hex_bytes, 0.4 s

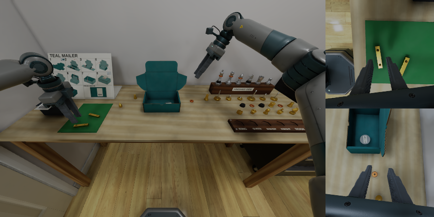R 203 261 618, -43 90 5, 12 0 99, 40. L -432 386 383, 0 100 0, -16 0 99, 33. Base. Head 0 40. Camera 451, 0 65 76, 100 0 0

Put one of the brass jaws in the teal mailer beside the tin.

800800800800800800B0180E80B99C80480381CCEB800800800800800
